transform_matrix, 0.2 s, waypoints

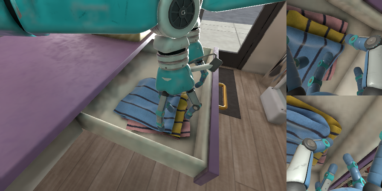R 452 -198 765, -20 -17 -97, -73 -64 26, 30, tips 0 -12 123, 95 0 109, 0 32 123, -95 0 109. L 345 -123 765, -19 -17 -97, -73 -64 26, 30, tips 0 31 123, 93 0 111, 0 -12 123, -64 0 123. Base. Head -8 45. Camera 158 -11 1020, 70 -10 -71, -14 -99 0
right matrix: 0.659 -0.725 -0.200 0.452 -0.752 -0.637 -0.169 -0.198 -0.005 0.262 -0.965 0.765; gripper: 0.030; thumb: 0.000 -0.012 0.123; index: 0.095 0.000 0.109; middle: 0.000 0.032 0.123; ring: -0.095 0.000 0.109
left matrix: 0.658 -0.728 -0.193 0.345 -0.753 -0.635 -0.171 -0.123 0.002 0.257 -0.966 0.765; gripper: 0.030; thumb: 0.000 0.031 0.123; index: 0.093 0.000 0.111; middle: 0.000 -0.012 0.123; ring: -0.064 0.000 0.123
base: 0.000 0.000 0.000
head: -0.140 0.785

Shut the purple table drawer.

right matrix: 0.659 -0.729 -0.184 0.453 -0.752 -0.641 -0.152 -0.195 -0.007 0.239 -0.971 0.803; gripper: 0.029; thumb: 0.000 -0.011 0.123; index: 0.096 0.000 0.110; middle: 0.000 0.031 0.123; ring: -0.094 0.000 0.110
left matrix: 0.658 -0.735 -0.167 0.347 -0.753 -0.638 -0.158 -0.120 0.009 0.230 -0.973 0.804; gripper: 0.029; ring: -0.065 0.000 0.123
